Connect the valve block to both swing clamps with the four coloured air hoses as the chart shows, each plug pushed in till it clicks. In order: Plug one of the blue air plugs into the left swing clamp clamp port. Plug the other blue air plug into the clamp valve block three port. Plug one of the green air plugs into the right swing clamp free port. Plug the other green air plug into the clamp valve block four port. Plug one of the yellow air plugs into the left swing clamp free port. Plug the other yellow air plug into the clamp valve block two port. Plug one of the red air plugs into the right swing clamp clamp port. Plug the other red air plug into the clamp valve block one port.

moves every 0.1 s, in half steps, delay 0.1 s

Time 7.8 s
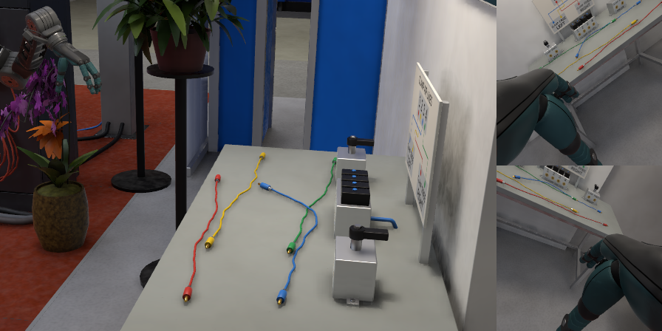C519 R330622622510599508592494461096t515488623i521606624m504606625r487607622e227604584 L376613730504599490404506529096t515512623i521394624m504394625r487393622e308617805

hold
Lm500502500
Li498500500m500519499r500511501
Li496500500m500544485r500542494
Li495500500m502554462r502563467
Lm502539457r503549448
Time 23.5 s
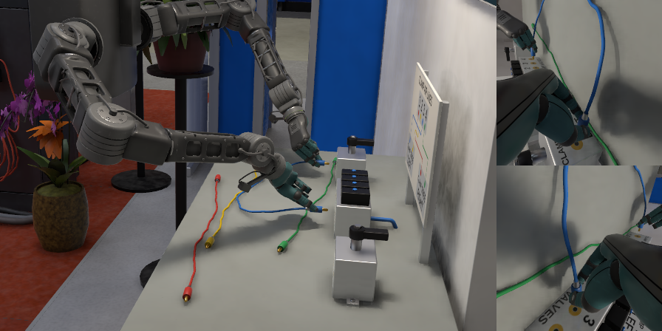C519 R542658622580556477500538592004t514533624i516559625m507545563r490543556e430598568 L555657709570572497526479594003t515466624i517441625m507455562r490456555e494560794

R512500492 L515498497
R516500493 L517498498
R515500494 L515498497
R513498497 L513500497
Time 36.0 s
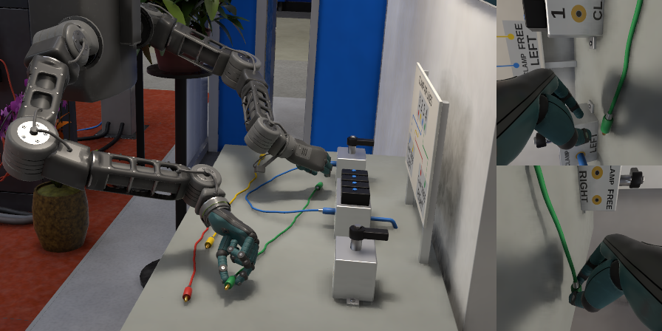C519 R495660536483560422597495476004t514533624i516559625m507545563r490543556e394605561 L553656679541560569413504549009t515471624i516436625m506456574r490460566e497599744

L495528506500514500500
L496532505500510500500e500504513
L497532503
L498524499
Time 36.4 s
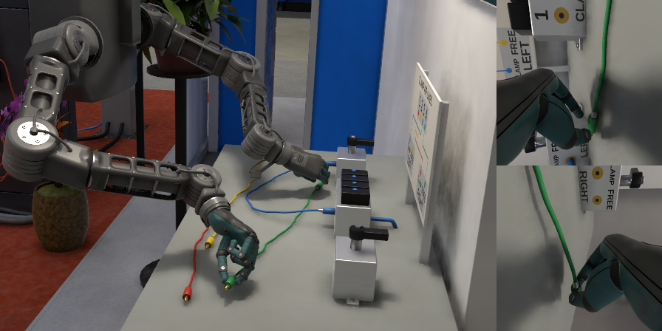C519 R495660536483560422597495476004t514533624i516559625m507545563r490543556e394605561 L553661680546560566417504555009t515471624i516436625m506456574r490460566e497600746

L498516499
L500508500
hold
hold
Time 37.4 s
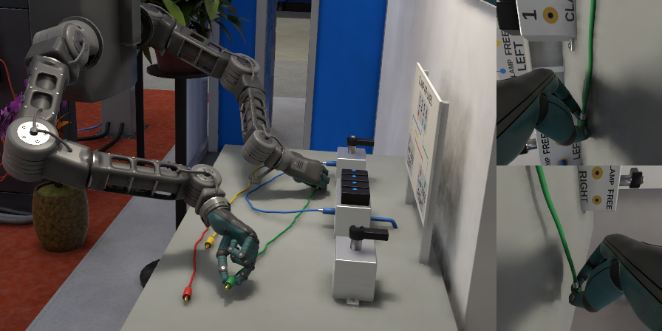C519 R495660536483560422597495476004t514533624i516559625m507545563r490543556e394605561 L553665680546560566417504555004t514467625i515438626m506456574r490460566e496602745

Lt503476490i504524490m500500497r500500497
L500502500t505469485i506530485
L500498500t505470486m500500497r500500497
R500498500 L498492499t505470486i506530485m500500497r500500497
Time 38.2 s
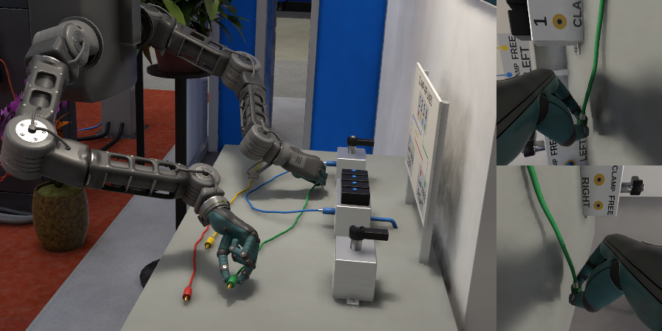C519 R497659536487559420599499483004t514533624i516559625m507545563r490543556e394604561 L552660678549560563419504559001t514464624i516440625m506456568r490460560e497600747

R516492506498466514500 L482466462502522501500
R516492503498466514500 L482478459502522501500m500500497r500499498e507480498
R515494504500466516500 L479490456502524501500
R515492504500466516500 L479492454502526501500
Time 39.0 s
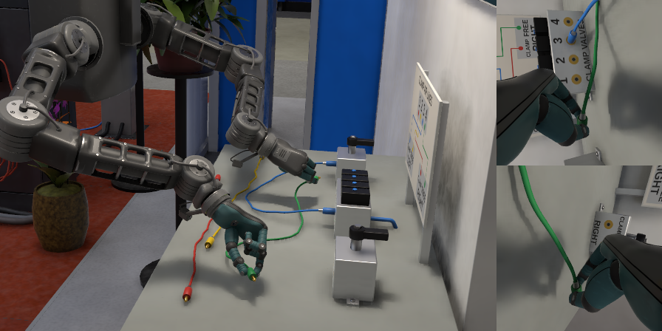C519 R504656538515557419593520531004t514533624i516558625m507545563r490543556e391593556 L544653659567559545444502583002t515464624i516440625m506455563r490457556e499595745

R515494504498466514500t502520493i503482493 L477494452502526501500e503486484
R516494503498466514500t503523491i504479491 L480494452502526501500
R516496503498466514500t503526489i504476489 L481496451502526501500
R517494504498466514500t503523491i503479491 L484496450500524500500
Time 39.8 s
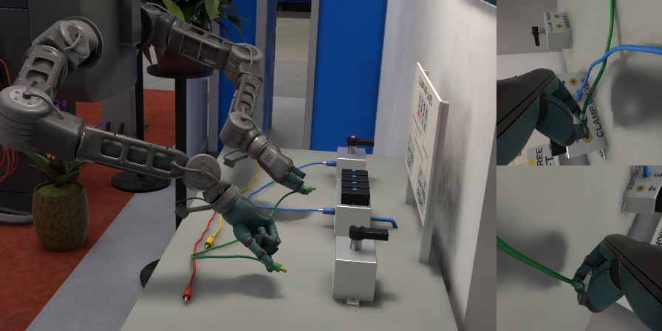C519 R513654541544558432559539571000t502539621i518555625m507545563r490543556e395587555 L537652635579559517480498598002t515464624i516440625m506455562r490457556e499592737

R523498504493464505500t514510498i500487495r500501499 L494504445502526501500
R523498504492464504500t515509499i500489496 L491506445500524503500
R520500504491464505500t513510498 L494504445499524502500
R520502504492464506500t509514496i501488495 L494506445500526500500t506470486r500499500
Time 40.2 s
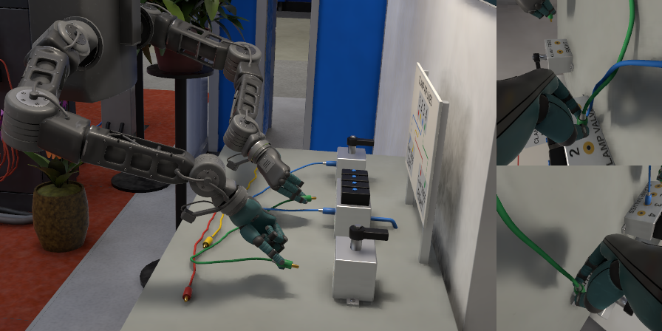C519 R518654542557557441540544580002t508534624i517557625m507546562r490544555e397588555 L536653625580560505495497600002t514464624i516440625m506455562r490457556e498591732

R520502501492464506500t505515495i501488495r500500501 L495506449502526501500
R521502499491464505500 L499506455502526501500
R528508500492462504500t503515495 L509512461502526501500e490510481
R538514501492464504500 L518518468502524501500e487520484
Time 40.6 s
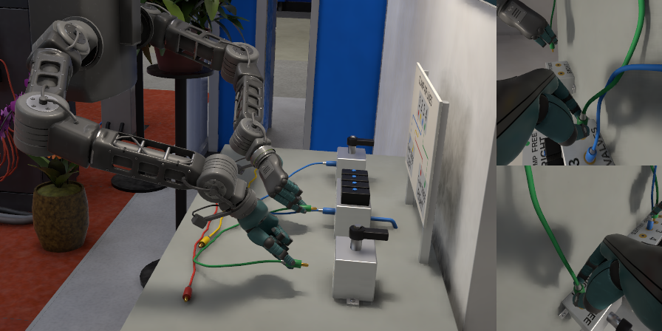C519 R523655543569556454516550585003t508534623i516558625m507546562r490544556e402590556 L535654614579560491514496599002t515465624i516440625m506455562r490457556e496590726

R537518499493472502500 L522520480500518500500e489518488
R527516496494480501500t503514496i502487495 L522516492500514500500e495510493
R511510496497490500500 L513510500
hold
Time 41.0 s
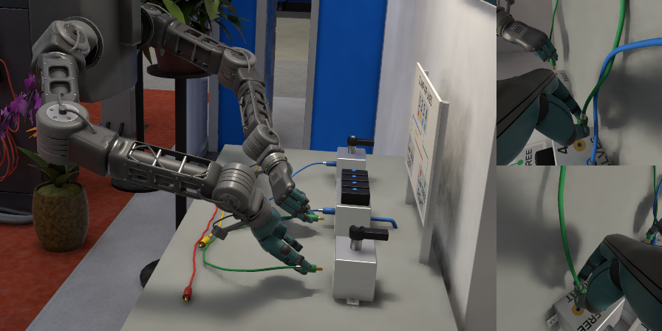C519 R530658543576555466499553584002t506535623i516557625m507546562r490544556e411595559 L540658610577561482526495596002t515465624i516440625m506455562r490457556e494593724

hold
hold
R501500498
L501500498
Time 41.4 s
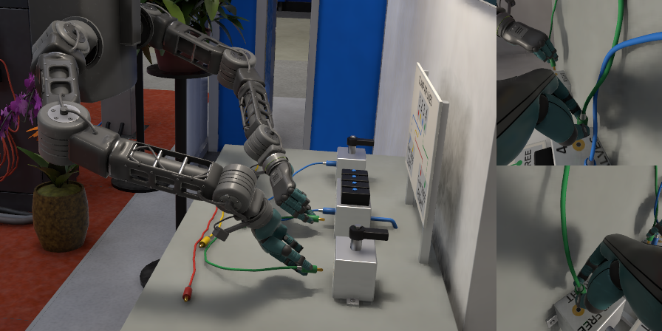C519 R530658543576555466499554584002t505535623i516557625m507546562r490544556e412596560 L540658610577561482526495596002t515465624i516441625m506455562r490457556e494594724

hold
hold
hold
hold
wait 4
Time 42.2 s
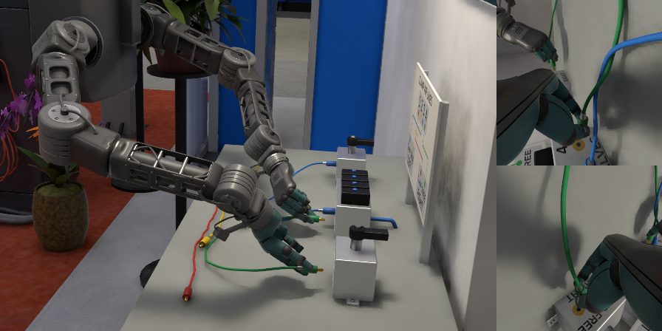C519 R530658543576555466499554584002t505535623i516557625m507546562r490544556e412596560 L540658610577561482526495596002t516465624i516441625m506455562r490457556e494594724

hold
hold
hold
hold
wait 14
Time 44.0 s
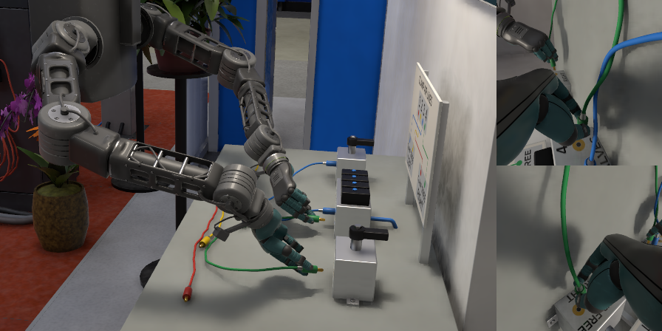C519 R530658543576555466499554584002t505535623i516557625m507546562r490544556e412596560 L540658610577561482526495596002t516465624i516441625m506455562r490457556e494594724

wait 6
R502500501501504498500
R502500501500508497500 L503498500e497510503
R503500503499514494500 L506498499500498500500e495514503
R503502503499516494500 L506498499500496500500e494514501
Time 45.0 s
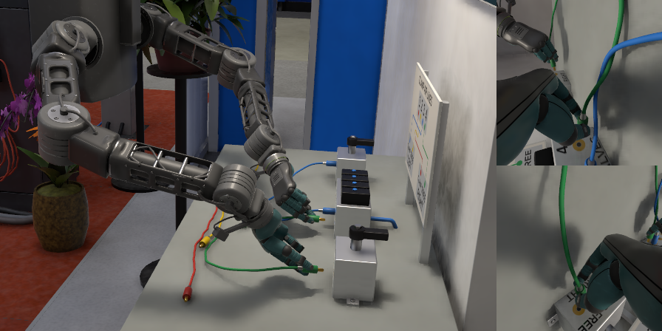C519 R530658543575555464502553585002t505535623i516557625m507546562r490544556e412596560 L540658609577561482527495596002t516465624i516441625m506455562r490457556e494594724

R506502502499518494500e494492495 L506496499e496512499
R506502502498520493500 L506498499500498500500e496512499
R506500502498520493500 L508496499500496500500e496510499
R503502503499518494500 L507498498e494510498
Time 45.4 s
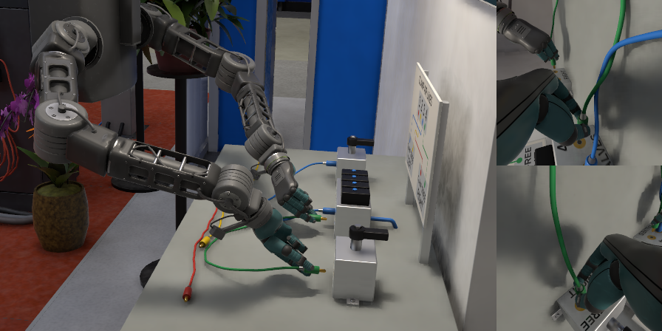C519 R531658543572550452518554582002t505535623i516557625m507546562r490544556e410594559 L541657610577561484524495597002t516465624i516441625m506455562r490457556e493597724

R504500501499514494500 L504498498e494512501
R503500500501510496500 L503498500498498499500
R502502501
hold
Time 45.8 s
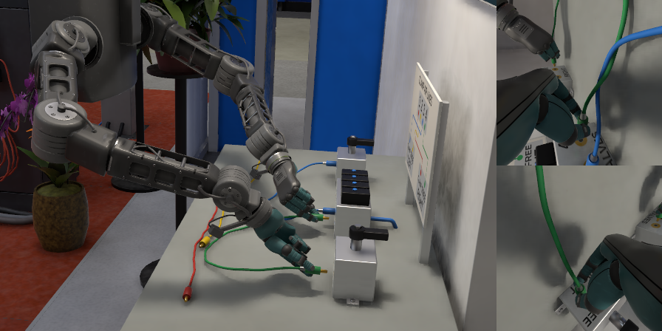C519 R532659543568548445527553581002t505535623i516557625m507546562r490544556e410594559 L542657609578561484523496597002t516465624i516441625m506455562r490457556e492599724

hold
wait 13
Lt503470486i506530485
hold
hold
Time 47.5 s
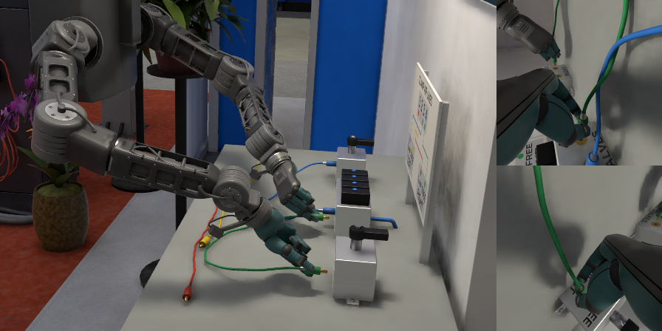C519 R532659543568548445527553581002t505535623i516557625m507546562r490544556e410594559 L542657609578561484523496597002t516465624i516441625m506455562r490457556e492599724

hold
hold
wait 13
R505502497 L507500498
R511502493 L514502496e494506492
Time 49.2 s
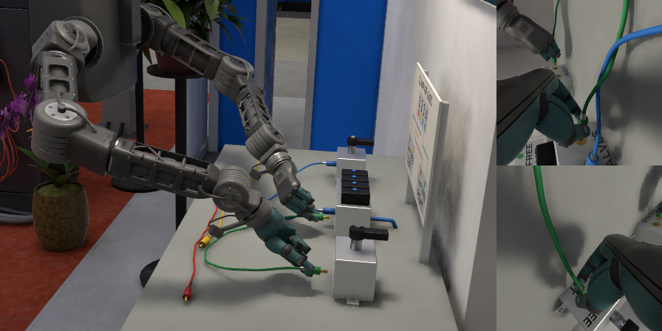C519 R532659543568548445527553581002t505535623i516557625m507546562r490544556e410595559 L543657609578561484523496597002t516465624i516441625m506455562r490457556e492599724

R512500495 L514500496e492512491
R511500496 L510500498e494510495
R508500499 L510500498
R508500499 L510500501
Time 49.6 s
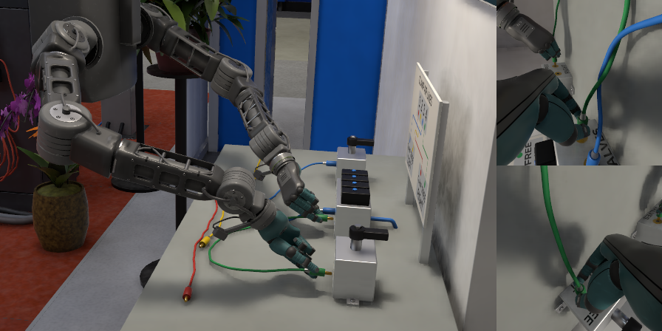C519 R534659542568548446527553581002t505535623i516557625m507546562r490544556e412595560 L545657609578561485523496597002t516465624i516441625m506455562r490457556e490601722

R508500499498502499500 L508498499500500503500
R507500501500504497500 L508498499
R504500501500506497500 L507498498502500504500
R504500501 L506498499
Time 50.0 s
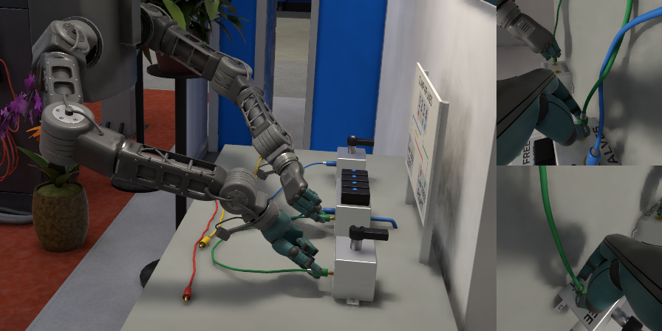C519 R535659542568547444530553580002t505535623i516557625m507546562r490544556e413596560 L546657608577562485523496597002t516465624i516441625m506455562r490457556e490599721

L506496499500500503500
hold
Rt504517495i503484494
Rt504515495i502486495
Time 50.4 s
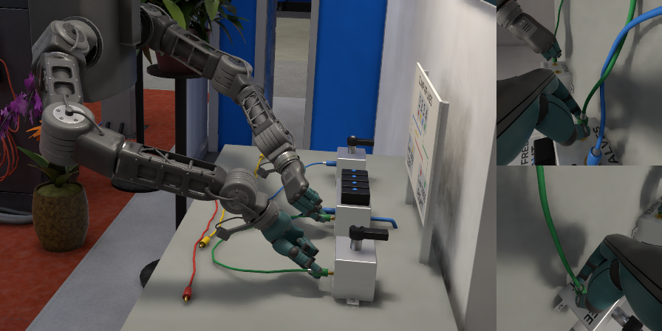C519 R535659542567547443530553579001t504535623i516557625m507546562r490544556e413596560 L546657608576563485523496597002t516465624i516441625m506455562r490457556e491598721

Rt503513496i502488496
Rt502504499i500497499
Rt502498500i500502500
Rt501496501i499504500
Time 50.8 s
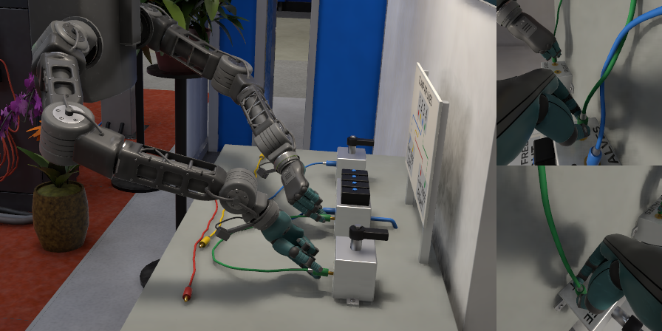C519 R536659542567547443530553579003t503534622i516557625m507546562r490544556e413596560 L546657608576563485523496597002t516465624i516441625m506455562r490457556e491598721

Rt501495500i499505500 Lt502470486
Rt506495501i499507500m500501503r500498504
Rt508497501i499507500m500499505r500497506
Rt508498501i500504500m499498508r500497507
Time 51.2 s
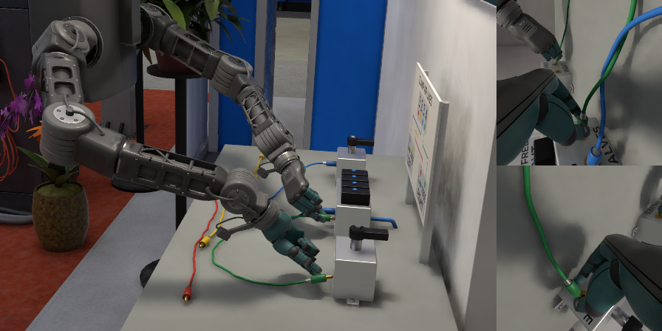C519 R536659542567547443530553579012t508529623i515564625m507546564r490542558e413596560 L546657608576563485523496597002t516465624i516441625m506455562r490457556e491598721

Ri500501501m499499504r500499505
Rt503500500m500498505r500500504
Ri500499500m500499504
R501500498500494503500
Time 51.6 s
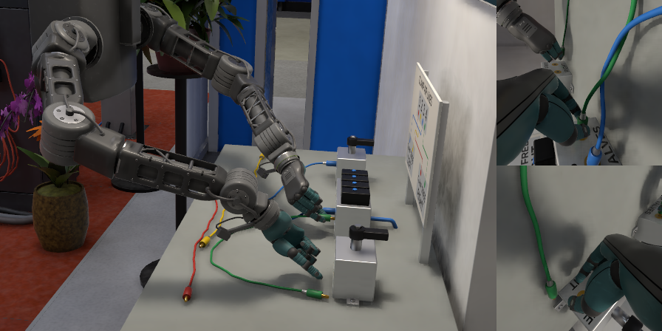C519 R536659542567547443530553579012t514528624i515567626m506543571r490540565e413596560 L546657608576563485523496597002t516465624i516441625m506455562r490457556e491598721

R501498498499488504500m500500502
R503494497501480506500m500501502
R503494497501476508500
R505494497501474508500
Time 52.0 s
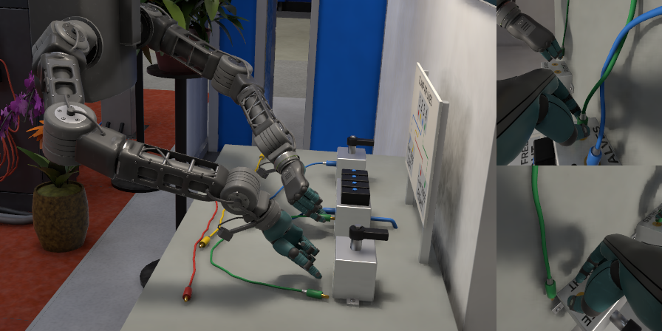C519 R536659542572550452517554583012t515528624i515566625m506543574r490541566e415596561 L546657608576563485523496597002t516465624i516441625m506455562r490457556e491598721

R505494497501474508500
R504496498501478506500
R503496497499486504500
R501498498500492503500
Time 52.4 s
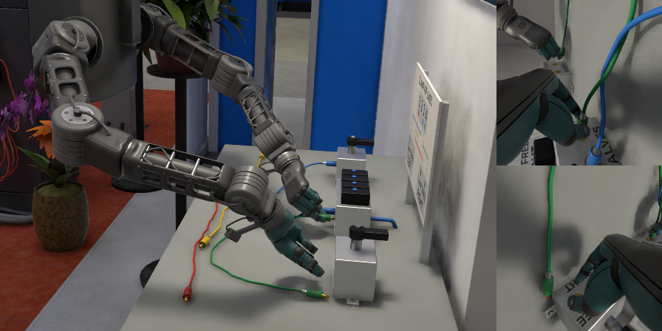C519 R537658542576554464502554584012t515528624i515566625m506544574r490541566e419597562 L546657608576563485523496597002t516465624i516441625m506455562r490457556e491598721

hold
hold
hold
Rt500503501i500495500
hold
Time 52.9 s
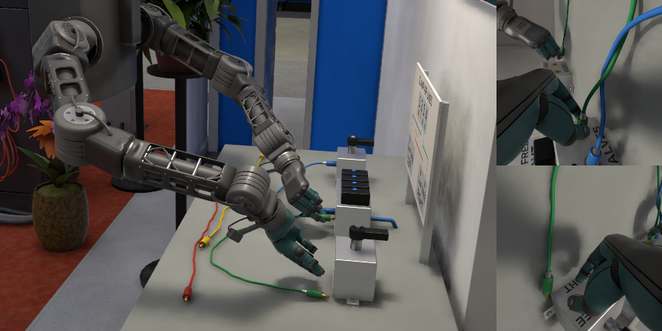C519 R537658542576554465500553584011t515528624i515565625m506544574r490541566e419597562 L546657608576563485523496597002t516465624i516441625m506455562r490457556e491598721

Rt500504500i500495500
Rt500506500i500495500
Ri500495500
Rt501505500i501495500
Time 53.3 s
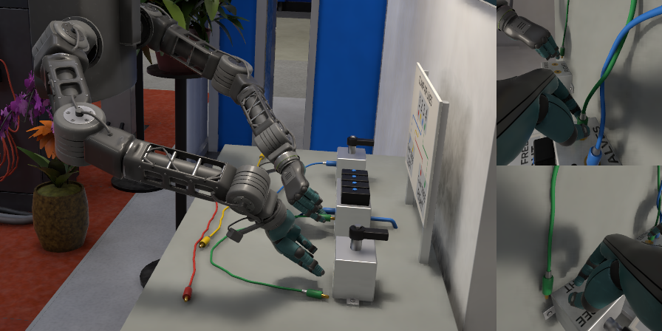C519 R537658542576554465501554584003t515534625i516559626m506544575r490541566e419597562 L546657608576563485523496597002t516465624i516441625m506455562r490457556e491598721

Rt501505500i501494500
Rt500505500i501494500
Rt500505500
Rt500503499i501495499
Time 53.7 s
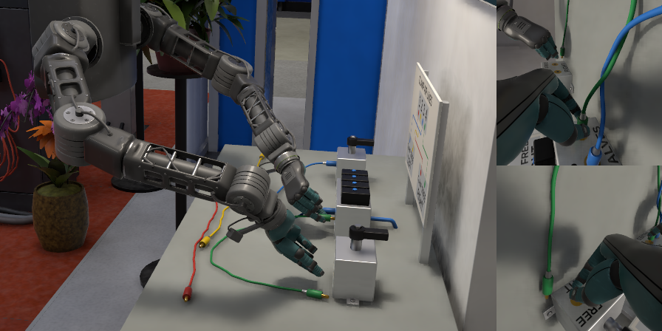C519 R537658542576554465501554584000t515539625i517553626m506544575r490541566e419597562 L546657608576563485523496597002t516465624i516441625m506455562r490457556e491598721

Rt501514495i502485494m500500498r500500499
Rt502517494i503482493m500500497r500500497
Rt500508498i501493498m500500497
Rt500504499i501496499m500500497r500500497
Rt500502499i501500500m500500497r500500497
Rt500504498i500499499m500500498r500500499
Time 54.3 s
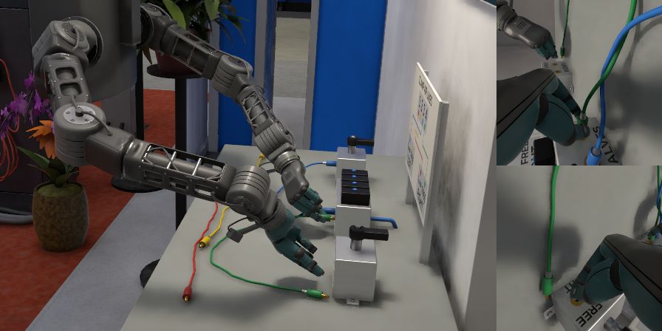C519 R537658542576554465501554584000t515540625i517551626m506544569r490541561e419597562 L546657608576563485523496597002t516465624i516441625m506455562r490457556e491598721

Ri500498499m500499500r500500501
Rt500504499i500499500m500500501
Rt500504499i500501500m500500502r500500502
Ri501500500m500500502r500500502
Rt501505498i501498499m500500501r500500501
Rt500503499i500500499
hold
Rm500500501
Ri500501500r500500501
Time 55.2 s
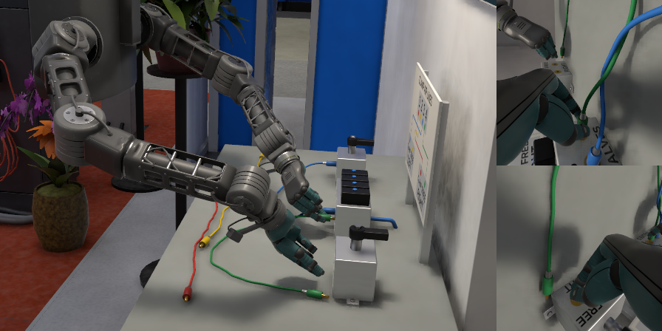C519 R537658542576554465501554584000t514538625i518550625m506543572r490541564e419597562 L546657608576563485523496597002t516465624i516441625m506455562r490457556e491598721

hold
hold
hold
hold
hold
Ri500502500
hold
hold
hold
hold
hold
hold
Rt500503499
hold
hold
hold
hold
hold
hold
hold
hold
Rr500500499
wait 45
Lt501470486i506531484
hold
hold
hold
hold
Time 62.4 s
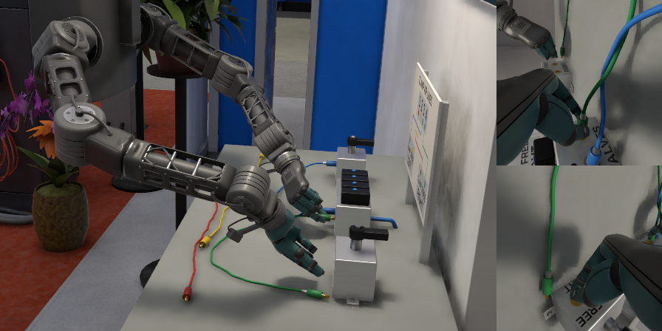C519 R537658542576554465501554584000t514538625i518550625m506543572r490541564e419597562 L546657609576563485523496597002t515465624i516441625m506455562r490457556e491598721

Ri500502500
hold
hold
hold
hold
hold
hold
hold
hold
hold
Lt503470486
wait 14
Lt504470486
hold
hold
L503500500
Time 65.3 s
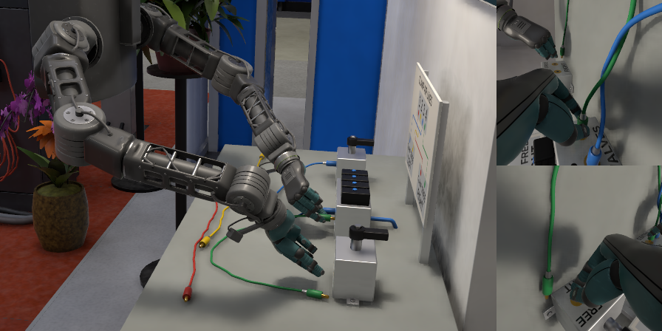C519 R537658542576554465501554584000t514538625i518550625m506543572r490541564e419597562 L546657609576563485523496597002t515465624i516441625m506455562r490457556e491598721

hold
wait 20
Lt505470486i506530484
hold
hold
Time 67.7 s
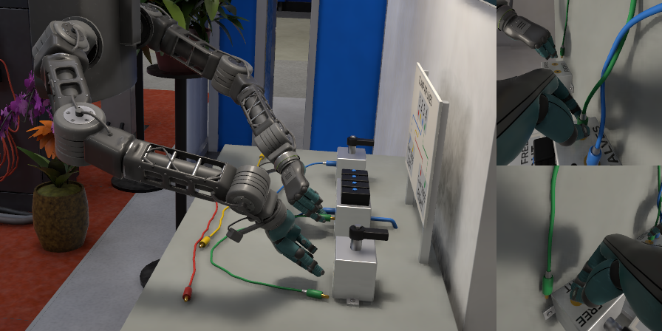C519 R537658542576554465501554584000t514538625i518550625m506543572r490541564e419597562 L546657609576563485523496597002t516465624i516441625m506455562r490457556e491598721

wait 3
Rt500503498
hold
Rt500504499i500501500
Rt501505499i501500500m500500499r500500499
R498496499506502499500t500502499i500503500r500500499
R495492496514504496500t500494500i499511502m500500501r500500501
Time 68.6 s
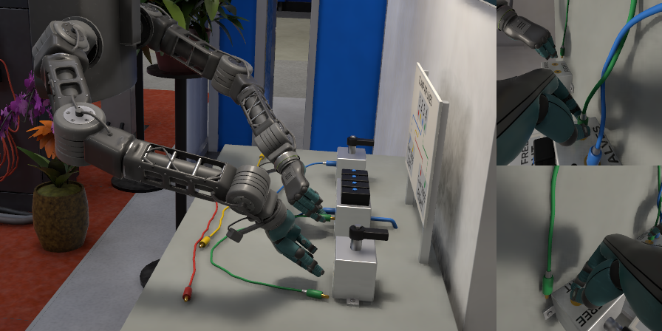C519 R537658542576554465501553585000t514538624i518549625m506543572r490541563e419597562 L546657608576563485523496597002t516465624i516441625m506455562r490457556e491598721

R492488491521508494500t500488500i498518502m500500503r500500503
R491486490528510492500i497519501
R489486488532510490500t500494500
R488490490532510490500i499502499
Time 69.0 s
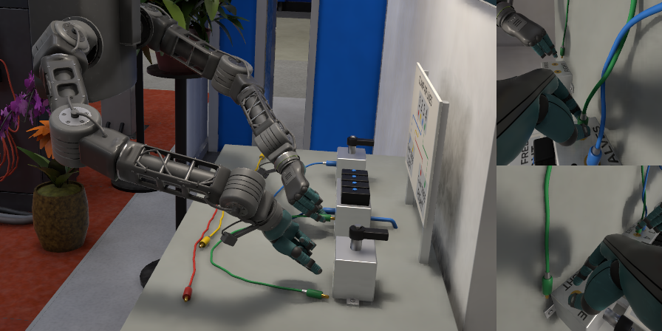C519 R535655541577556470508538592013t514528624i516566627m506543574r490541566e416598562 L546657608576563485523496597002t516465624i516441625m506455562r490457556e491598721

R489494488532510490500t501500500
R489500488532508490500e493510505
R488506490533510488500t500501500
R488508490530510489500
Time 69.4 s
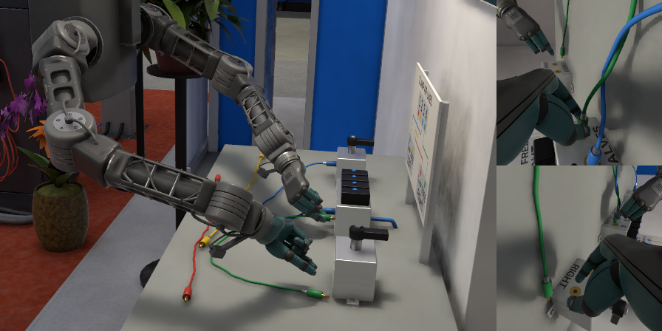C519 R532654538579557478517515597013t515527624i515567626m506544574r490541566e415601563 L546657609576563485523496597002t516465624i516441625m506455562r490457556e491598721

R491510492525508492500t500501500
R495506493518506494500
R498504496511504496500t500501500
hold
